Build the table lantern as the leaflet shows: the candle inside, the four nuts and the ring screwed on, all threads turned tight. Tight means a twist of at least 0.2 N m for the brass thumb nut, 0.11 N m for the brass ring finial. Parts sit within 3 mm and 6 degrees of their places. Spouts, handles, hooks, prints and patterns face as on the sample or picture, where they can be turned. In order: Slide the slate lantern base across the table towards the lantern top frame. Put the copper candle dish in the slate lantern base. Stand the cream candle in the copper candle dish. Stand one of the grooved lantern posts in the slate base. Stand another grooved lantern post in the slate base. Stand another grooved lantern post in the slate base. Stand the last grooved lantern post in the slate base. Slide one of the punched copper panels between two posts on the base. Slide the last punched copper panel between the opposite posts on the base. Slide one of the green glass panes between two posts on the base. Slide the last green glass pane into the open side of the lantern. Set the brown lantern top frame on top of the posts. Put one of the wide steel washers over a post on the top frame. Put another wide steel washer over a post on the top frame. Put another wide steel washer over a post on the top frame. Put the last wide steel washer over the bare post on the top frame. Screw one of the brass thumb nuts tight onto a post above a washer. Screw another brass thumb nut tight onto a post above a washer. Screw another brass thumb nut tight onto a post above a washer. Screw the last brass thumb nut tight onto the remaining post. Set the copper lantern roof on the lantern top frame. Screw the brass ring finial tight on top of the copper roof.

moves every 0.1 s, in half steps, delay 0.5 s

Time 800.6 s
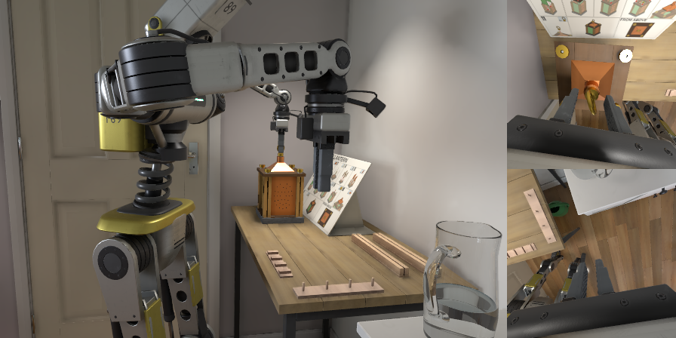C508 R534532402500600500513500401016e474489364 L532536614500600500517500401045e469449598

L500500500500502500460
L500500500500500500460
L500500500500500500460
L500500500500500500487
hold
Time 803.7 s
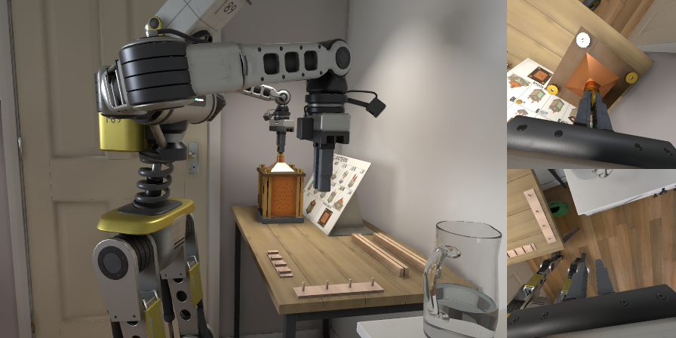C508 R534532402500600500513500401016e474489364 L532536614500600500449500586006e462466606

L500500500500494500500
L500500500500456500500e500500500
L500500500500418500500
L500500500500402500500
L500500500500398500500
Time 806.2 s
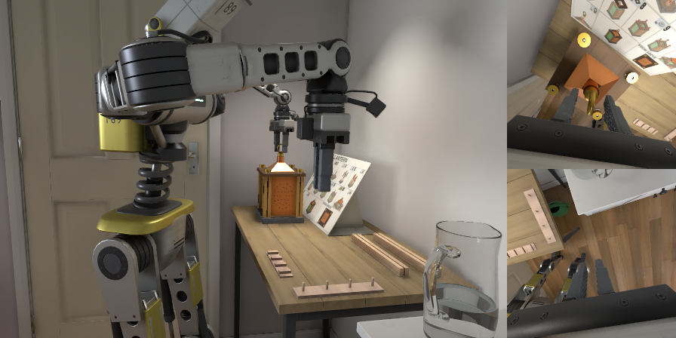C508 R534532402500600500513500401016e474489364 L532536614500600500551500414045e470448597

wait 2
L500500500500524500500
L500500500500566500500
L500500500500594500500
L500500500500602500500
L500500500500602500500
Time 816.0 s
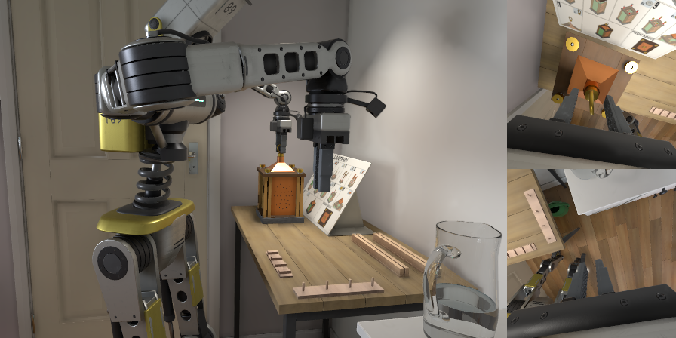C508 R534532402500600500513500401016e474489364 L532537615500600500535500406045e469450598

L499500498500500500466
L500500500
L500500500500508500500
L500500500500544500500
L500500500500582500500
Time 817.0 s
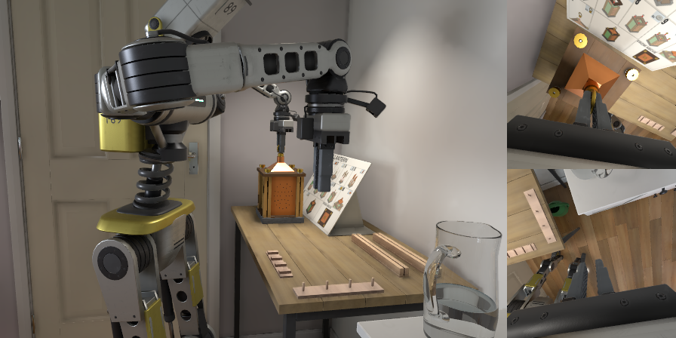C508 R534532402500600500513500401016e474489364 L532537614500600500537500407006e469450598

L500500500500602500500
L500500500500602500500
L500500500500602500500
L500500500500602500500
L500500500500602500500
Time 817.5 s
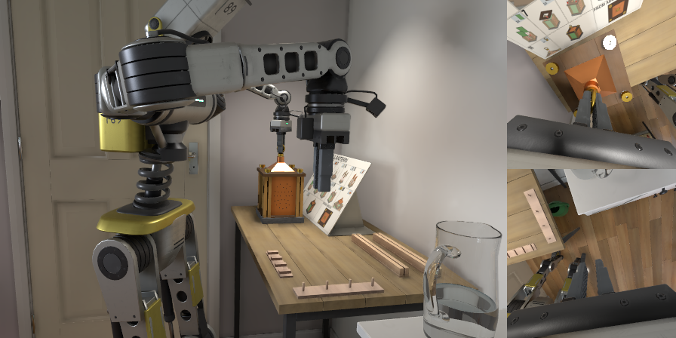C508 R534532402500600500513500401016e474489364 L532537614500600500437500423006e464458603

L500500500500602500500
L500500500500602500500
L500500500500604500500
L500500500500596500500
L498500501500558500500
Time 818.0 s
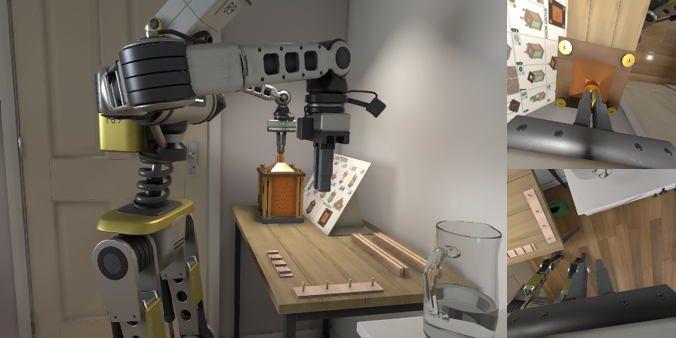C508 R534532402500600500513500401016e474489364 L532537614500600500400500509006e463463605

L498500501500520500500
hold
hold
L498500501500500500539
hold
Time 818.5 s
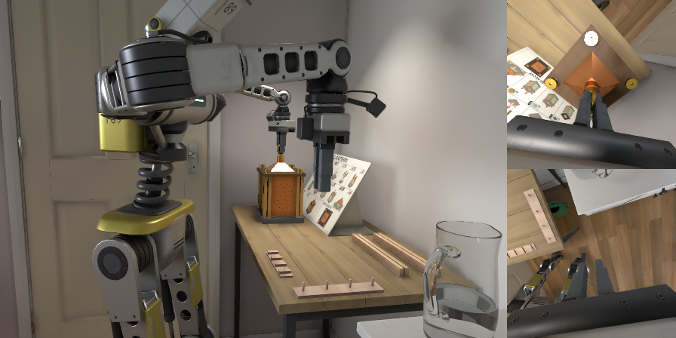C508 R534532402500600500513500401016e474489364 L532537614500600500447500585006e462466606

hold
hold
L502500499500492500500
L502500499500456500500
L500500500500418500500e502494499
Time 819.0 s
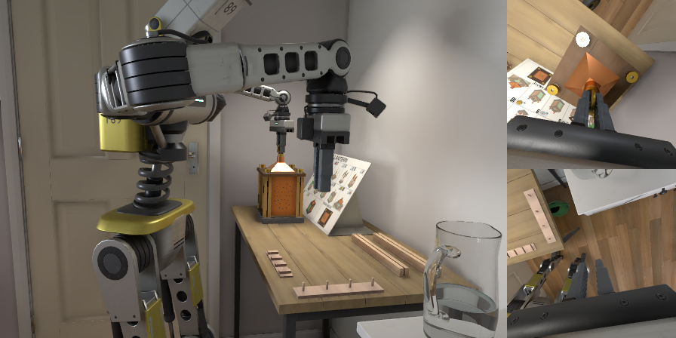C508 R534532402500600500513500401016e474489364 L532537615500600500450500587025e462466606

L500500500500400500500
L500500500500398500500
L500500500500398500500
L500498500499398498500
L500498500500398500500
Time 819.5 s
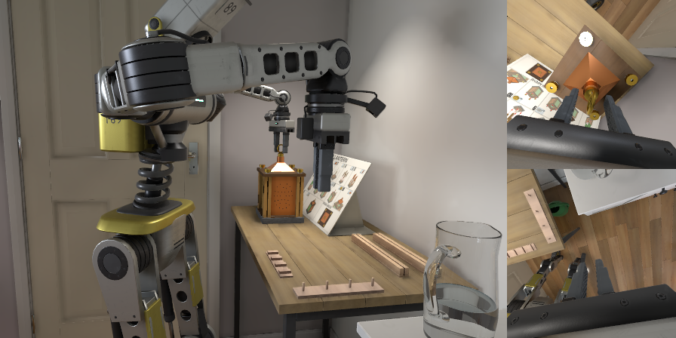C508 R534532402500600500513500401016e474489364 L532537614500600500431500573045e462466606

L500500500500398500500
L500500500500398500500
L499500498500398500500
L500500500500398500500
L500500500500398500500
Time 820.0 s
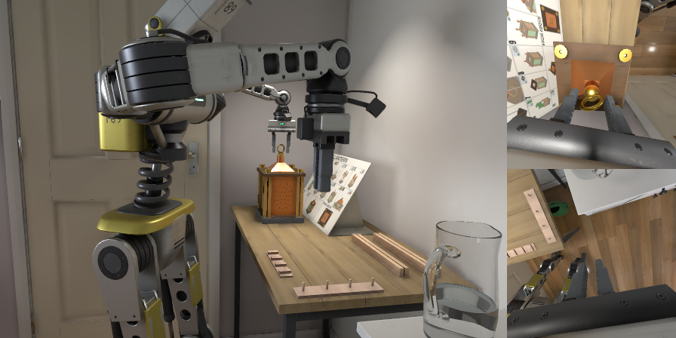C508 R534532402500600500513500401016e474489364 L532537615500600500400500494045e463462605

L500500500500398500500
L500500500500398500500e510482489
L500500500500398500500
L500500500500404500500
L500500500500440500500
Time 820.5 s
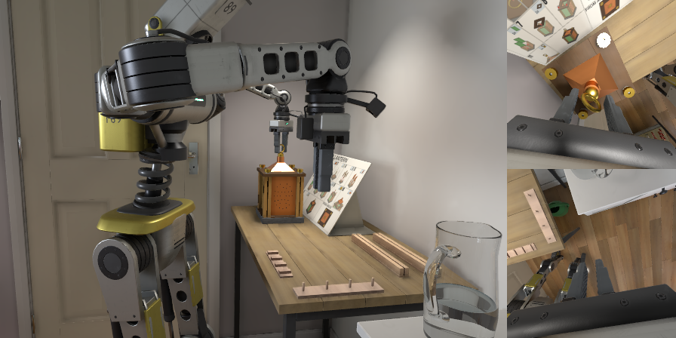C508 R534532402500600500513500401016e474489364 L532537614500600500458500409045e466455601

hold
hold
L500500500
L500500500502500499460
L500500500500500500460
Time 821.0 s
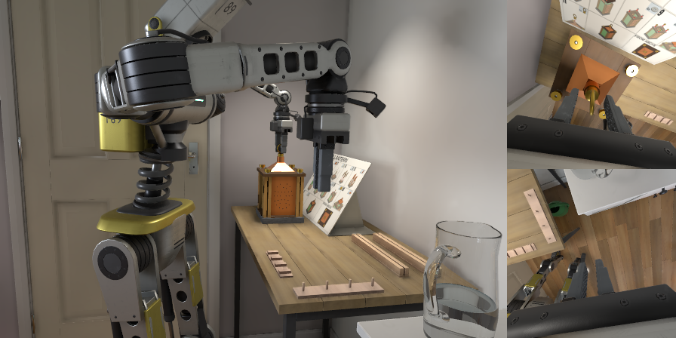C508 R534532402500600500513500401016e474489364 L532537614500600500542500409045e469450598

L500500500500500500460
L500500500500500500484
L500500500
hold
L500500500500508500500
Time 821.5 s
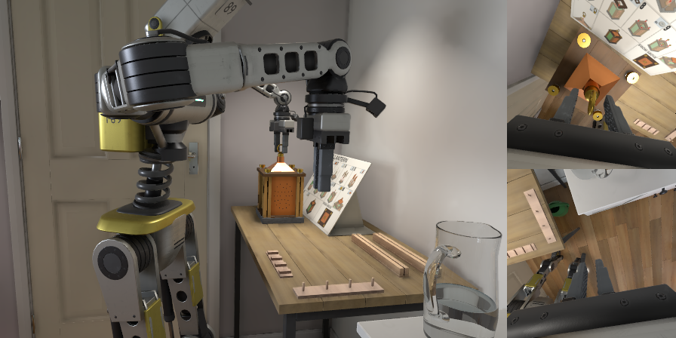C508 R534532402500600500513500401016e474489364 L532537614500600500550500413031e469450598

L500500500500544500500
L500500500500584500500
L500500500500600500500
L500500500500604500500
L500500500500604500500
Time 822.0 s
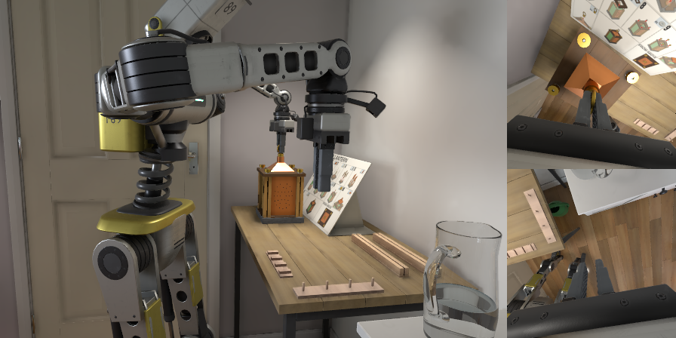C508 R534532402500600500513500401016e474489364 L532537614500600500548500412006e469450598

L500500500500604500500
L500500500500604500500
L500500500500604500500
L500500500500604500500
L500500500500596500500
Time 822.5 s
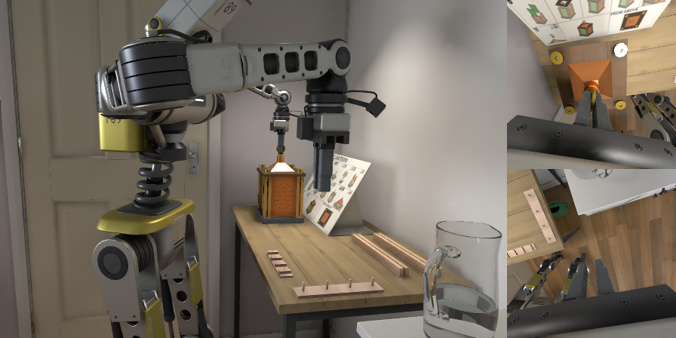C508 R534532402500600500513500401016e474489364 L532537614500600500470500405006e466455601

L500500500500560500500
hold
L500500500500504500500
hold
L500500500500502500511
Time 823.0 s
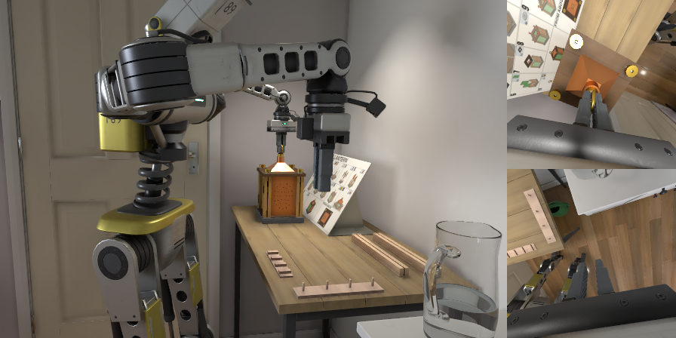C508 R534532402500600500513500401016e474489364 L532537614500600500402500480006e463461604

hold
hold
L500500500
hold
hold
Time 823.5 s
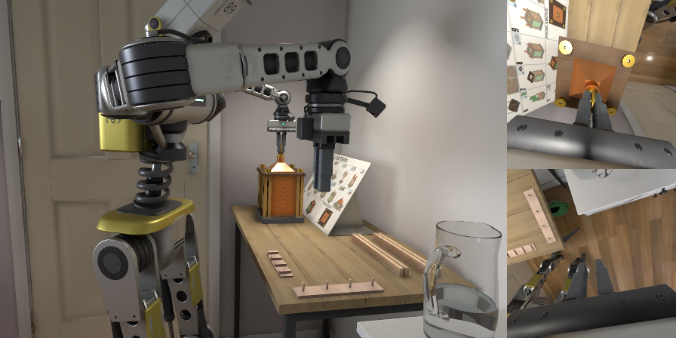C508 R534532402500600500513500401016e474489364 L532537614500600500401500489008e463462604

L500490500
L500478500
L500460500
L499446498
L495442496
L492450491
L479464475
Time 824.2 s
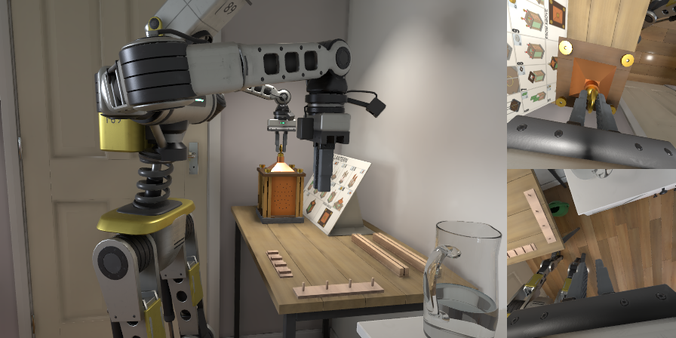C508 R534532402500600500513500401016e474489364 L532535614500600500401500490017e463462604

L467478460
L459484452
L461488454
L473494465
L484498479
